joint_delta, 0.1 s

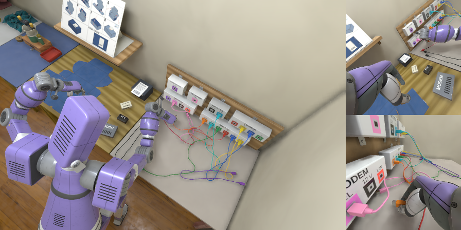R joints 69 8 -14 73 -33 -103 120, 634 -323 41, 48 -20 -85, -40 -92 0, 2, tips 14 35 124, 16 58 126, 7 45 63, -10 42 56. L joints 84 58 -22 122 82 -95 15, 459 220 264, 0 -1 -100, -82 57 0, 15, tips 15 -25 124, 15 -68 125, 6 -43 75, -10 -40 67. Torso joints 386. Base. Camera -63 -382 1251, 51 5 -86, 27 -96 10

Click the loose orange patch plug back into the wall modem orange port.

R478505498584491445468498t502518494i503484494m500500500r500499500 L500500500500499500500501t500501500i501500500m500500500r500500500
